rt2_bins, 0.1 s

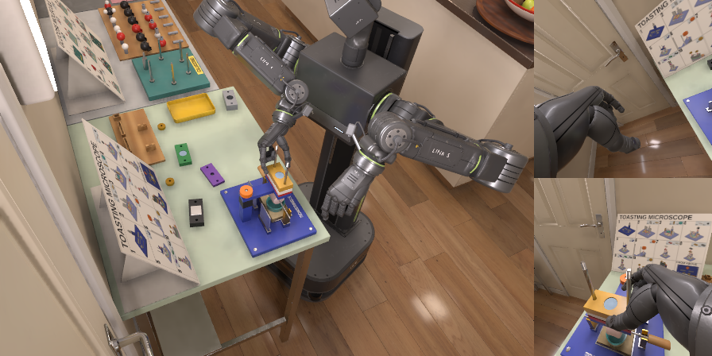R 400 48 178, 26 61 -75, 92 -38 1, 33, tips 12 8 105, 12 71 106, 5 36 61, -8 34 54, -18 33 48. L 472 279 292, 0 0 -100, -100 4 0, 33, tips 13 -8 105, 12 -70 105, 5 -37 62, -9 -34 56, -18 -33 50. Base. Camera 1011 528 1046, -50 -41 -76, -69 72 6

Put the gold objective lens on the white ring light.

0 128 128 141 128 128 128 149 128 128 128 128 128 128 128 128 128 128 128 128 128 128 130 128 128 128 128 128 128 152 128 128 128 128 128 128 128 128 128 128 128 128 128 128 128 128 128 128
